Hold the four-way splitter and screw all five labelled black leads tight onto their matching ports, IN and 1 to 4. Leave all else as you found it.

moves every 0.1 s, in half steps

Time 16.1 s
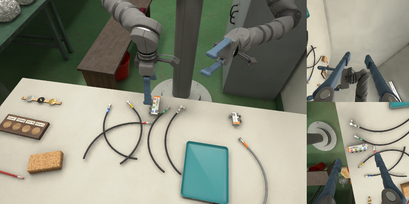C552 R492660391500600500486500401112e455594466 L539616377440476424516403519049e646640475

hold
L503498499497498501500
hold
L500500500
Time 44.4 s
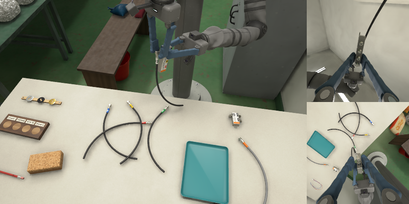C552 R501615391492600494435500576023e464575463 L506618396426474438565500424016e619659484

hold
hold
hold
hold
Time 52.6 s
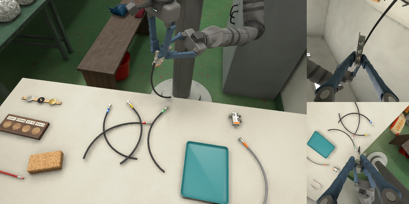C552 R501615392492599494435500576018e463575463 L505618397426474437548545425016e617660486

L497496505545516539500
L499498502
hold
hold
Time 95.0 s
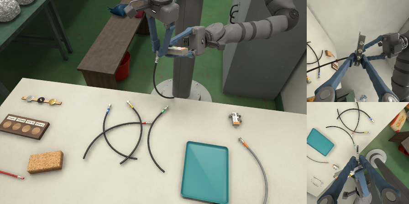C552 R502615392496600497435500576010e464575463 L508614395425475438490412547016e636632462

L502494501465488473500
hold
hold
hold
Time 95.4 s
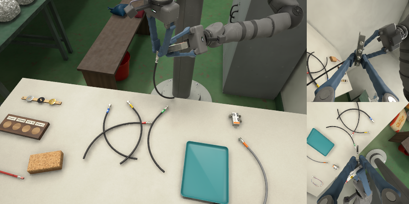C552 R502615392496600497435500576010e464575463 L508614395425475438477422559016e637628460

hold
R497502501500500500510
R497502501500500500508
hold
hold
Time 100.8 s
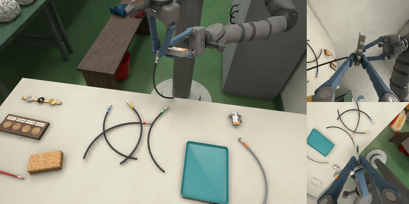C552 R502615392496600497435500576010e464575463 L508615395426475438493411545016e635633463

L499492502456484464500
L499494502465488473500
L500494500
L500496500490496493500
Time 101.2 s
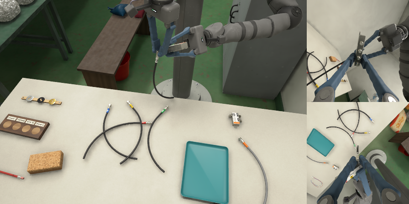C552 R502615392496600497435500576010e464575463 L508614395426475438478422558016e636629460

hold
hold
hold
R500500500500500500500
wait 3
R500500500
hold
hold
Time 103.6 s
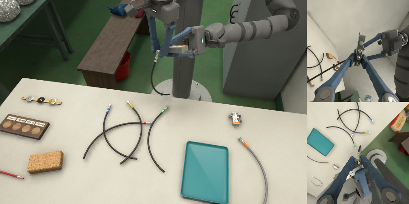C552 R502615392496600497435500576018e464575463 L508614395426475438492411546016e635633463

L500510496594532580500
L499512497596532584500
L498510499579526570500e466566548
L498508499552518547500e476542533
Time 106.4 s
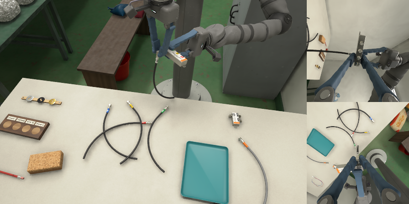C552 R502615392497600497436500577010e464575463 L508615395426475438522403512016e633640467

L500498500486494488500
L500496500472490476500
L502494501459486465500
L502492501456484464500
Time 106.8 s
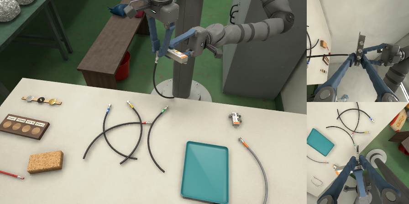C552 R502615392497600497436500576010e464575463 L508615395426475438510404526016e634637465

L502494501465488471500
hold
hold
hold
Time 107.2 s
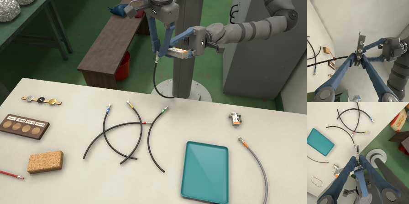C552 R502615392497600497435500576010e464575463 L508615395426476438499407537016e635634463

hold
hold
L500496500484494487500
L499494502470490475500
L499494502458486465500
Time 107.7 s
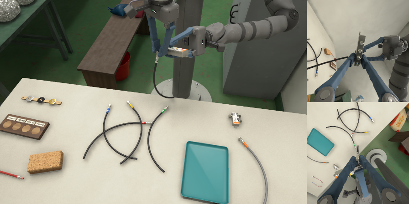C552 R502615392497600497435500576010e464575463 L508614395426476438494410542016e636632462

L501494503456484464500
L501494503465488473500
hold
L500496500
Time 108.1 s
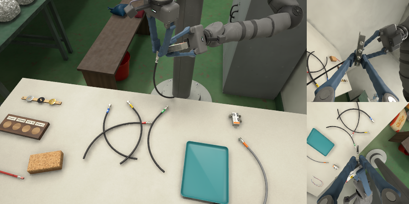C552 R502615392497600497435500576010e464575463 L508614395426476438477422558016e637628460

hold
R498502499500500500500
hold
hold
R500500500
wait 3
R500500500
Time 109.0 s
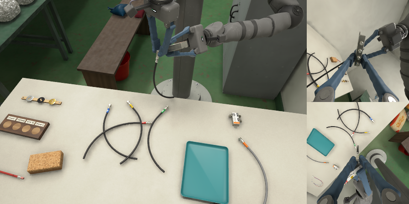C552 R502614392496600497435500576010e464574463 L508614395426475438476423559016e637628460

hold
hold
hold
R500500500500500500510
R500500500500500500508
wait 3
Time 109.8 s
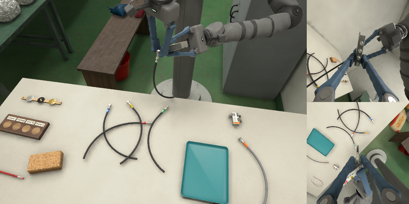C552 R502614392496600497435500576018e464574463 L508614395426475438476423559016e636628460

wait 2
R500502500 L500502500519506515500
R499504502 L501504498546516537500
L499508497573524560500
L500508496587530576500
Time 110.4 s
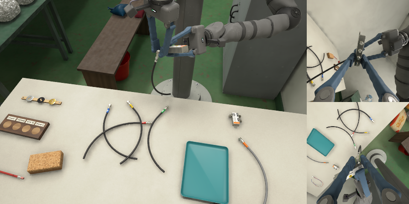C552 R502615392496600497435500576018e464575463 L508614395426476438491411545016e636632462

L499510497595532583500
L499512497596532584500e464580556
L498510499580526568500
L498508499551516545500
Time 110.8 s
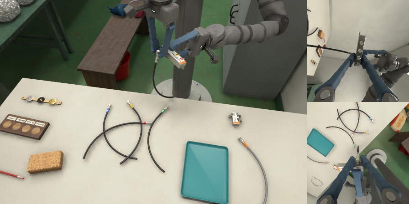C552 R501615392496600497435500576018e464575463 L508616395426475438534406497016e631644470

hold
hold
hold
hold
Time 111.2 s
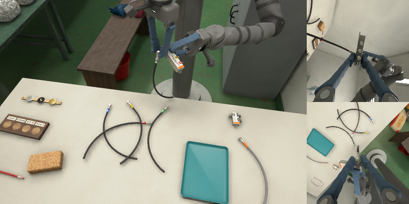C552 R502615392496600497435500576018e464575463 L508616395426475437543411486016e630647472

hold
R500500500500498500482
hold
hold
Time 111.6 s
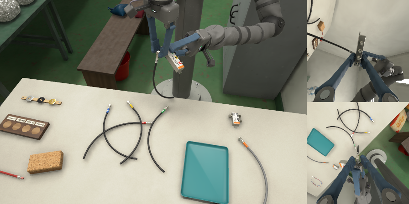C552 R502615392496600497435500576018e464575463 L508616395426475437543411486016e630647472

hold
hold
hold
hold
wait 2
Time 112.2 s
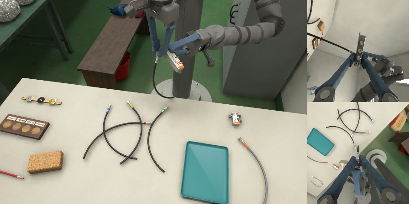C552 R502615392496600497435500576010e464575463 L508616395426475438543411486016e630647472

L501498498492498494500
L501496498478494482500
L503494499465490471500
R499500502500500500500 L503494499456486464500
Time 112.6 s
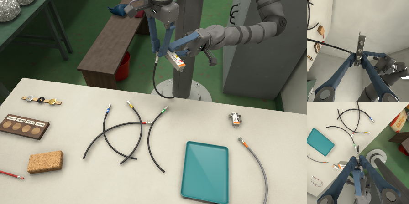C552 R502615392496600497435500576010e464575463 L508616395426475438534406497016e631645471

L503494499462488469500
L501494498474492480500
L501496498
R500502500
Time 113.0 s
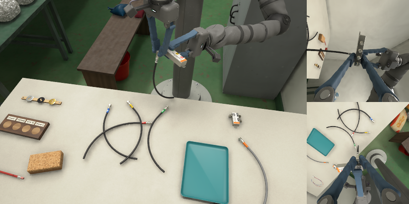C552 R502615392497600497435500576010e464575463 L508616395425475438524403511016e633642468

L501498498498498499500
hold
hold
L501498498496498498500
L501496498486494488500
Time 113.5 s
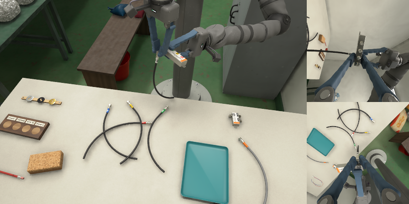C552 R502615392497600497435500576010e464575463 L508616395426475438523403512016e633641468

L500494500472490476500
L500492500460486468500
L502492501456486464500
L502492501465488473500
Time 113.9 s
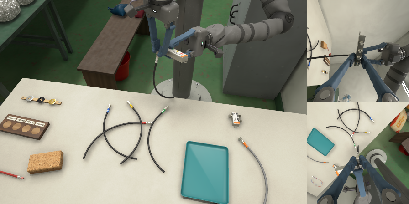C552 R502615392497600497435500576010e464575463 L508615395426475438508405529016e634638466

hold
L500496500490496493500
hold
hold
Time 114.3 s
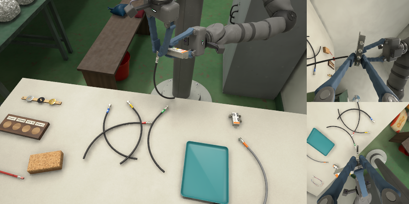C552 R502615392497600497435500576010e464575463 L508615395426475438500407537016e635635464

hold
L500496500484496487500e504482488
L500494500470490475500e507470481
L499492502457486466500e508460475
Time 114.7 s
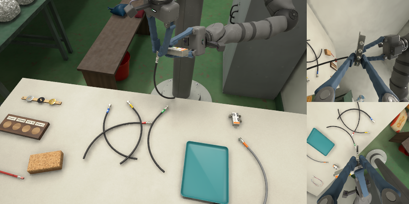C552 R502615392497600497435500576010e464575463 L508614395426475438492411544016e636634463

L499492502456484464500e507460477
L499494502465488473500
hold
L500496500
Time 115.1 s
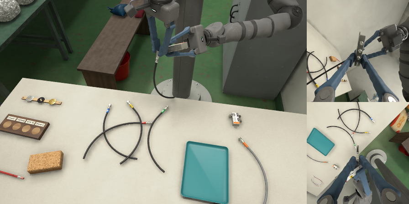C552 R502615392497600496435500576010e464575463 L508614395426475438478421558016e637629460

hold
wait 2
R500500500500500500500
hold
hold
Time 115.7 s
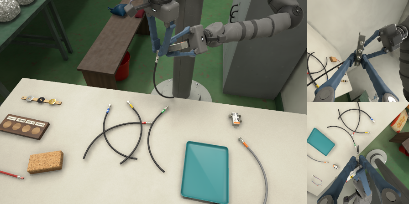C552 R502614392497600496434501576010e464575463 L508614395426475438477422558016e637628460

hold
R500500500
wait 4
R500500500500500500510
R500500500500500500508
hold
hold
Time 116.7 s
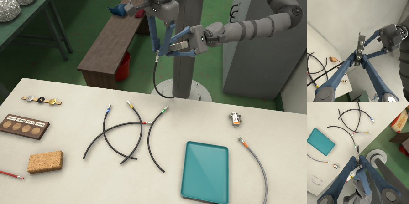C552 R502614392497600496434501576017e463575463 L508613395426475438477422559016e636629460

hold
hold
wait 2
R500502500 L500502500516506513500
R499506502 L501504498542516535500
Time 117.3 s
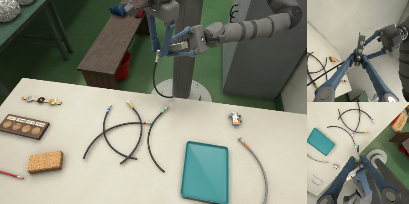C552 R502614392497600496434501576018e464575463 L508614395426475438480420557016e636629460

R499508502502502501500 L500508496569524558500
R499506502 L500510496587530572500
L498512495594532580500
L497512496597532582500
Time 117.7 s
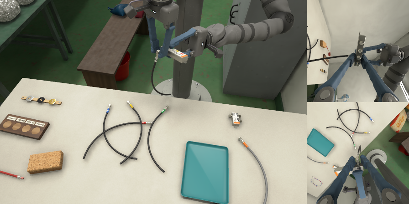C552 R501615392496600497435500576018e464575463 L508615395425475438518403517016e634638466

L496510498583528570500
L498508499557518547500
hold
hold
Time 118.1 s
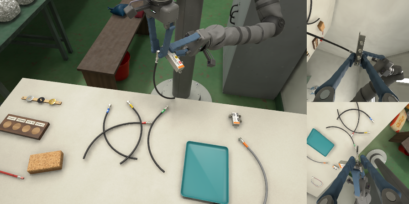C552 R501615392496600497435500576018e464575463 L508616395426475438543411485016e630647472

hold
hold
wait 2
R500500500500500500482
hold
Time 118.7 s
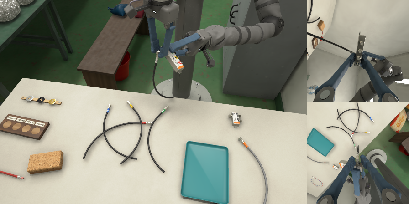C552 R501615392496600497435500576018e464575463 L508616395426475438543411485016e630647473

hold
hold
hold
hold
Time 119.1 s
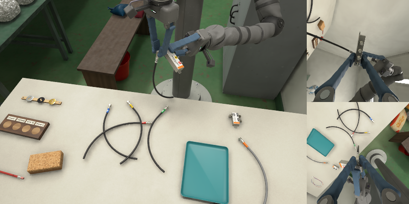C552 R501615392496600497435500576010e464575463 L508616395426475438543411485016e630647472

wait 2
L500498500496498498500
L501498498486494488500e509484487
L501496498472490476500
L501494498459486465500
